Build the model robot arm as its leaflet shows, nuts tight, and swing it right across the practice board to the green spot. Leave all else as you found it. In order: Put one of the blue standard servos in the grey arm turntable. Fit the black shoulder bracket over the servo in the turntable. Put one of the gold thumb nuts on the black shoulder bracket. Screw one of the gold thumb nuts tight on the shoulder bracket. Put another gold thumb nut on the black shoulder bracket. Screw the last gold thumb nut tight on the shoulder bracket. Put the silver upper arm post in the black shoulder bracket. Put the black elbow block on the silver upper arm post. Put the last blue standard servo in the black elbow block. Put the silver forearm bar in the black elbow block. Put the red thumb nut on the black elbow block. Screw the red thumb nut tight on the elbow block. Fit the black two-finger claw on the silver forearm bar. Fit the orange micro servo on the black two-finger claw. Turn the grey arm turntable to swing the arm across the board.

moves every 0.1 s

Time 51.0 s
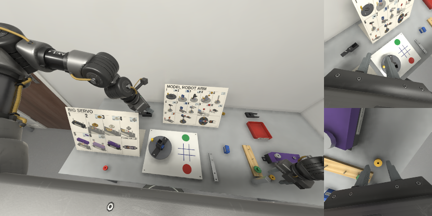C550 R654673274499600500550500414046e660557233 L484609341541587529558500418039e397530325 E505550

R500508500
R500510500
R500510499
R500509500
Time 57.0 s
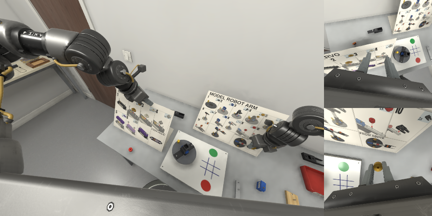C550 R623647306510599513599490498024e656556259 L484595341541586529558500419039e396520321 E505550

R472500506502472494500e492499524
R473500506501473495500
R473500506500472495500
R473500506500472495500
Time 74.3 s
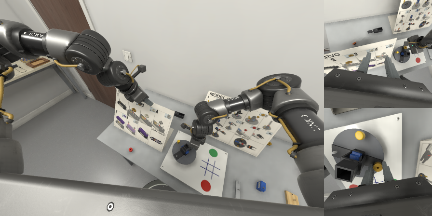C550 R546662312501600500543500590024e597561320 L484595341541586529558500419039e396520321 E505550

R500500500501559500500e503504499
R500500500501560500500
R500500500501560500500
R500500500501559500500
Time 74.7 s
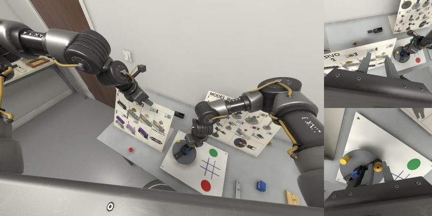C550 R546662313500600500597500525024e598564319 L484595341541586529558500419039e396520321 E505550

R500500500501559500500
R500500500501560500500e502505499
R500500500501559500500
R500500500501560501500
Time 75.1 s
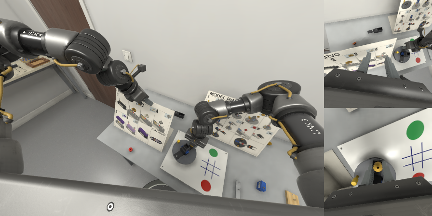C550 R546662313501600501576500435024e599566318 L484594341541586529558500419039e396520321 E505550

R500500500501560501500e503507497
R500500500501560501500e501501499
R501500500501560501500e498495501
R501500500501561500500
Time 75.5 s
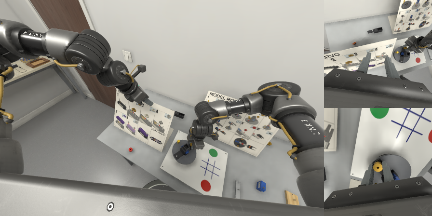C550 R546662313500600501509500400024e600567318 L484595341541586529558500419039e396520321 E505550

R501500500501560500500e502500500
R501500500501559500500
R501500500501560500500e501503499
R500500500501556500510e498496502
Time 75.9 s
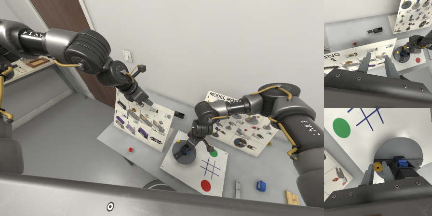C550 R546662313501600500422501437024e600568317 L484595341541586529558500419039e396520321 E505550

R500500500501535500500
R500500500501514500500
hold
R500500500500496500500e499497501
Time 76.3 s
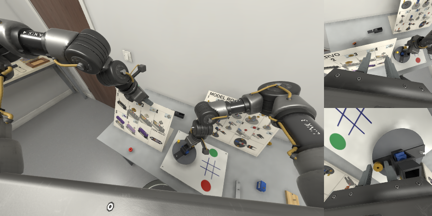C550 R546662313501600501411501455034e599567318 L484595341541586529558500419039e396520321 E505550

R500500500500475500500e499493502
R500500500500453500500
R500500500500443499500
R500500500499441499500
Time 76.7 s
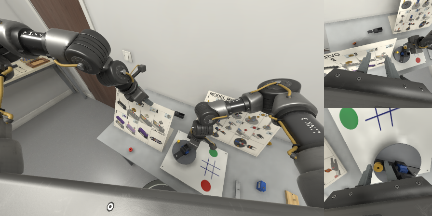C550 R546662313501600501457502410034e599565319 L484595341541586529558500419039e396520321 E505550

R499499500499441500500e496493502
R500500500500440500500
R500500499500440500500e496490503
R500500499500440499500
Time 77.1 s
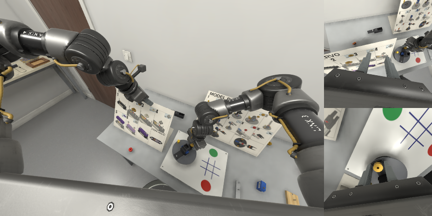C550 R546662313500600501542501409034e597561320 L484594341541586529558500419039e396519321 E505550

R500499500500440499500
R500500500500441500500
R500500500499441500500
R501500500500440499500e493490503
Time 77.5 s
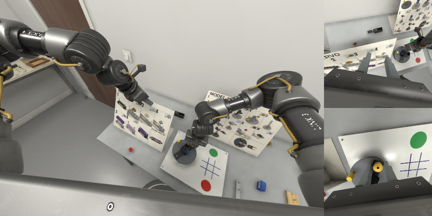C550 R546662313500600500597500474034e596559320 L484594341541586529558500419039e396519321 E505550

R500499500500440499500
R499499500500441500500
R500500500499440500500
R501500500500440500500e501501499
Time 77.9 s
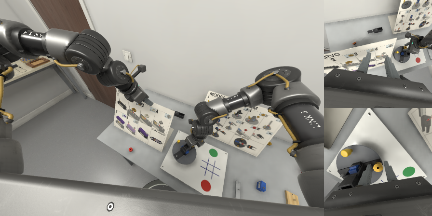C550 R546662313501600500588499548034e594556321 L484595341541586529558500419039e397520321 E505550

R501500500500441500500
R500500500500441500500
R500500500500441499500
R500500500500440499500e502504499
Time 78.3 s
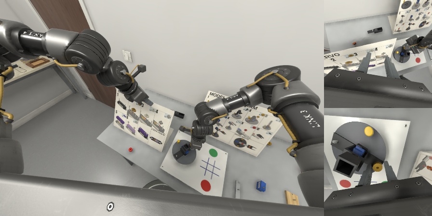C550 R546662313501600501520499598034e593555321 L484595341541586529558500419039e396520321 E505550

R499500500499440499500
R500500500499440500500
R500500500500440500500
R500500499500445500466
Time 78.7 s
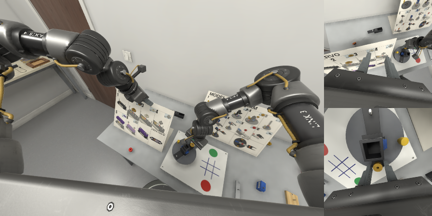C550 R546662313501600501437500578034e593556321 L484595341541586529558500419039e396520321 E505550

R500499500500465499500
R500499500500486500500
hold
hold
hold
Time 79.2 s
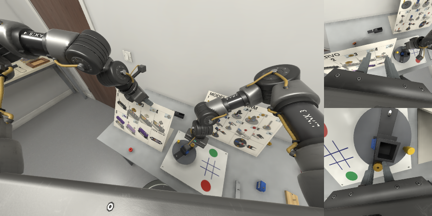C550 R546662313501600501416500555025e592555322 L484595341541586529558500419039e396520321 E505550

hold
hold
R500500500500524500500
R500500500500548500500
R500500500500559501500
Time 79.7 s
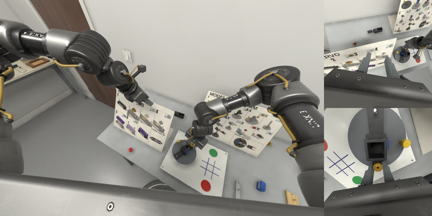C550 R546662313501600501440500580025e593556321 L484595341541586529558500419039e396520321 E505550

R500500500501559501500e504506498
R500500500501560501500
R500500500501560501500
R500500500501559501500
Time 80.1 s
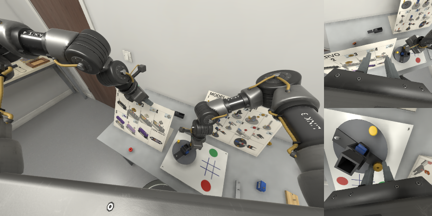C550 R546662313501600500521500598025e596559320 L484595341541586529558500419039e396520321 E505550

R500500500501560500500e503505499
R500500500501560500500
R500500500501559500500
R500500501501559500500
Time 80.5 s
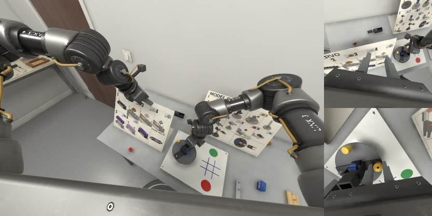C550 R546662313500600500583500556025e597561319 L484594341541586529558500419039e396519321 E505550

R500500501501561500500e502507498
R500500501501560500500
R500500501501559500500
R501500501501560500500e502506498
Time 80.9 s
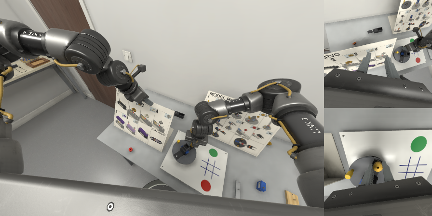C550 R546662313500600500593500462025e599565319 L484595341541586529558500419039e396520321 E505550

R501500501501560500500
R501500500501559500500
R501500500502560500500e501504499
R501500500502561500500
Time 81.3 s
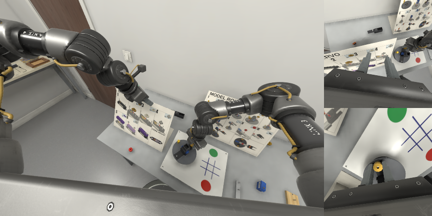C550 R546662313501600500541500409025e600567318 L484595341541586529558500419039e396520321 E505550

R501500500501560500500e497495502
R501500500501559500500
R501500500501560500500e500500500
R501500500501560500500
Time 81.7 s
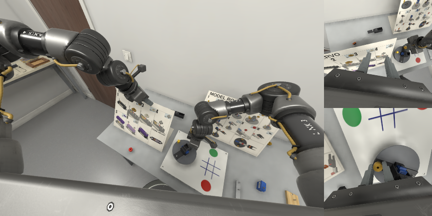C550 R546662313501600500446501416025e600567318 L484594341541586529558500419039e396520321 E505550

R501500500501556500510
R501500500501535500500e500503499
hold
R499500500
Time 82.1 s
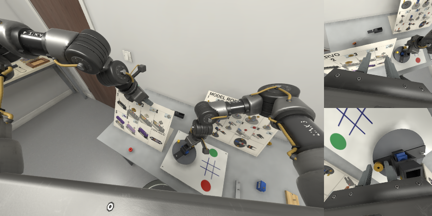C550 R546662313501600500411501455035e600568317 L484595341541586529558500419039e396520321 E505550

R499500500501496500500
R500500500500476500500
R500500500500454500500
R500500500500443500500e497493502
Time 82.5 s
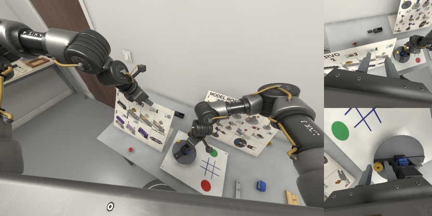C550 R546662313501600501431501427035e600568317 L484595341541586529558500419039e396520321 E505550

R500500500500441499500
R500499500500440499500
R500499500499441499500e498491503
R500500499499440499500
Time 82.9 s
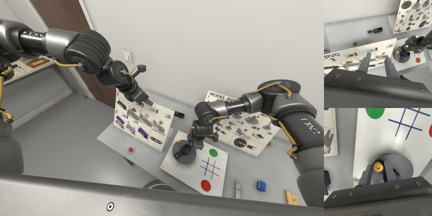C550 R546662313501600501510501401035e599565319 L484595341541586529558500419039e396520321 E505550

R500500500500440500500
R500500500500441500500
R500500500500440499500e496492503
R499500499499440499500
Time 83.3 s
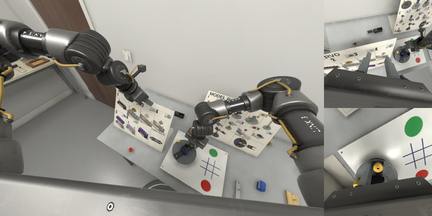C550 R546662313501600501583500444035e597562319 L484595341541586529558500419039e396520321 E505550

R500500500499440499500
R500499500500439500500e497493501
R500500500500440500500
R500500500499441500500
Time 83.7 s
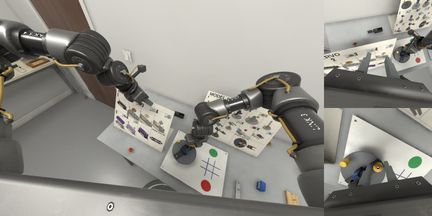C550 R546663313501600501596499528035e596560320 L484595341541586529558500419039e396520321 E505550

R500500500499440499500e496492503
R500499500500440499500
R500499500500441500500e494490502
R500500500499441500500e500498500
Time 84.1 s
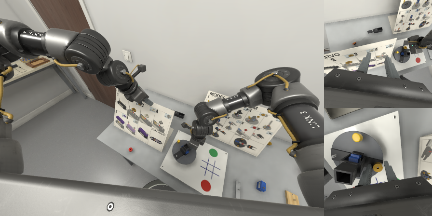C550 R546662313501600501540499591035e593556321 L484595341541586529558500419039e396520321 E505550

R500500500499440500500e504503499
R501500499500441500500
R500500500500440500500
R500500500500440499500e499501500
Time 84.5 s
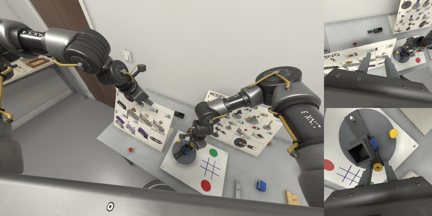C550 R546662313500600501466499594035e594556321 L484594341541586529558500419039e396519321 E505550

R500500500500445499465
R500500500500465500500e501502499
R500500500500487500500
hold
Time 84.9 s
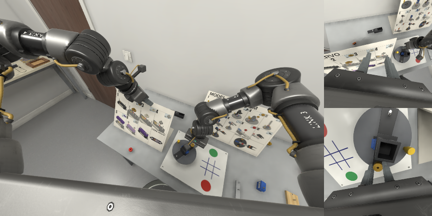C550 R546662313501600501416500554025e594557321 L484595341541586529558500419039e396520321 E505550

hold
hold
R500500500500522500500
R500500500500543500500
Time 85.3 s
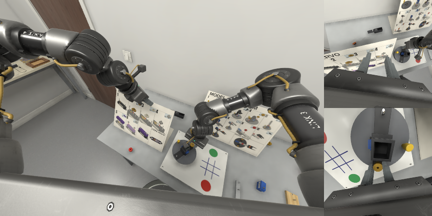C550 R546662313501600501423500564025e594557321 L484595341541586529558500419039e396520321 E505550

R500500500500553501500
R500500500500554501500
R500500500501553501500
R500500500501553501500
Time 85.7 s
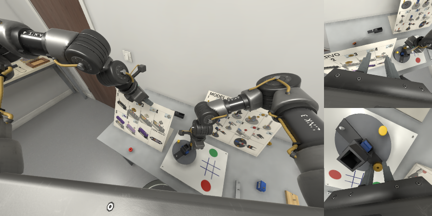C550 R546662313501600500490500599025e596561320 L484595341541586529558500419039e396520321 E505550

R500500500501554501500e503505498
R500500500501553500500
R500500500501553500500
R500500501501554500500
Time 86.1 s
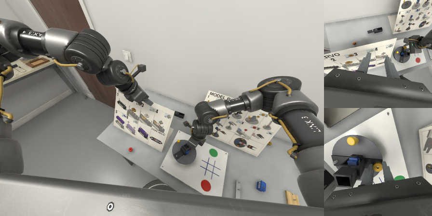C550 R546662312501600500570500571025e598563319 L484594341541586529558500419039e396520321 E505550

R500500501501554500500
R500500501501554500500e502503499
R500500501502553500500
R500500501501554500500
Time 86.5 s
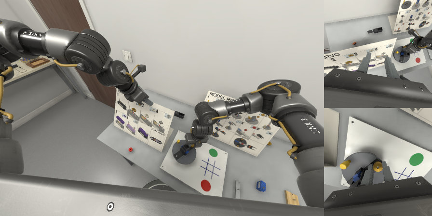C550 R546662313500600501600500501025e599565318 L484595341541586529558500419039e396520321 E505550

R500500501501554500500
R501500501501554500500
R501500501501554500500e502503499
R501500501501554500500e500500500
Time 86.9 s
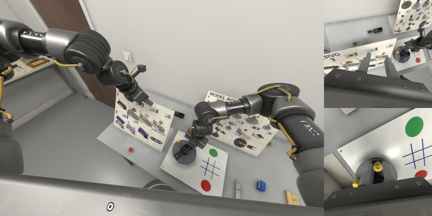C550 R546662313501600500578500437025e600568318 L484595341541586529558500419039e396520321 E505550

R501500501501554500500e499494502
R501500501501552500500e498495502
R501500500501541500500
R501500500501528500500
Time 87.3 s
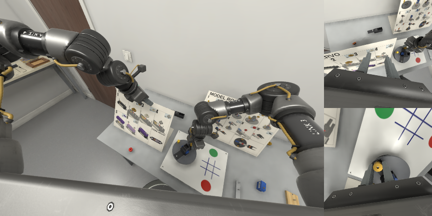C550 R546662313501600500513500401025e599567318 L484595341541586529558500419039e396520321 E505550

R501500500501523500500
R501500500501522500500
R501500500501521500500
R501500500501521500500
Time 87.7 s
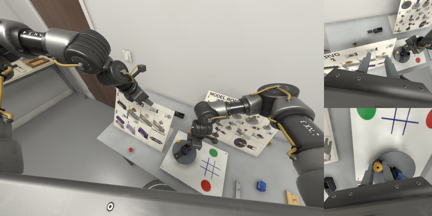C550 R546662313501600500482500402025e600568317 L484595341541586529558500419039e396520321 E505550

R501500500501521500500e501499500
R501500500501521500500
R501500500501521500500e497491503
R501500500501521500500
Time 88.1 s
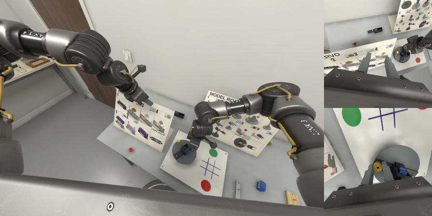C550 R546663313501600500453500412025e600567318 L484595341541586529558500419039e396520321 E505550

R501500500501516500500
R501500500501511500500e499497501
R501500500501508500500
R501500500501507499500
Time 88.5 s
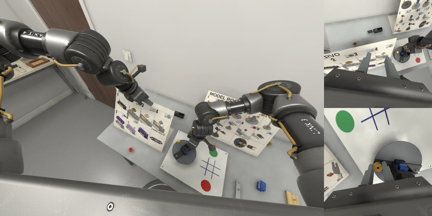C550 R546662313500600501440501420025e599566318 L484595341541586529558500419039e396520321 E505550

R500500500500507499500
R500500501500508500500
R500500501500508500500
R500500501501507500500
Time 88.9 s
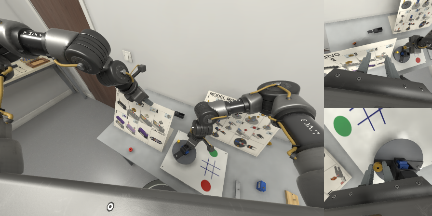C550 R546662313501600500431501427024e599566318 L484595341541586529558500419039e396520321 E505550

R500500501501507500500
R500500501501508500500
R500500500500497500500
hold
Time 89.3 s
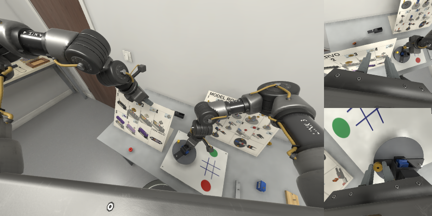C550 R546662313501600501428501430024e599567318 L484595341541586529558500419039e396520321 E505550

hold
hold
hold
R501500499500504500500
R501500499500508500500
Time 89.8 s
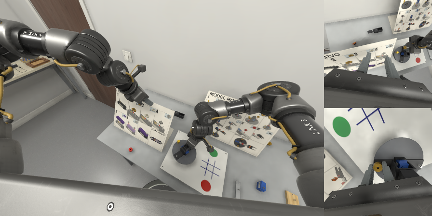C550 R546662312501600501429501429024e599567318 L484595341541586529558500419039e396520321 E505550

R500500500500510500500
R500500500500509500500
R500500500500506500500
hold
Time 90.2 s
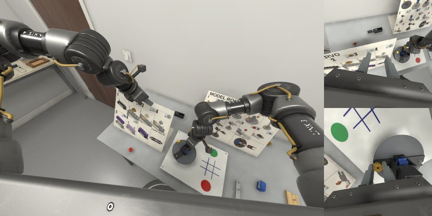C550 R546662312501600501422501437024e599567318 L484595341541586529558500419039e396520321 E505550

hold
R500500500500501500510
hold
hold
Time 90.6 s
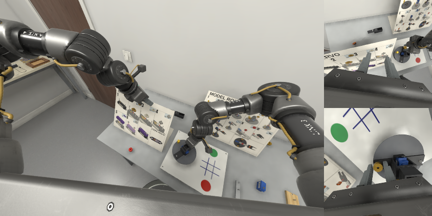C550 R546662313501600500422501438034e600567318 L484595341541586529558500419039e396520321 E505550

hold
hold
hold
R508488501501497499500 L483499504500496500500
R518477502502493499500 L464499509500491500500
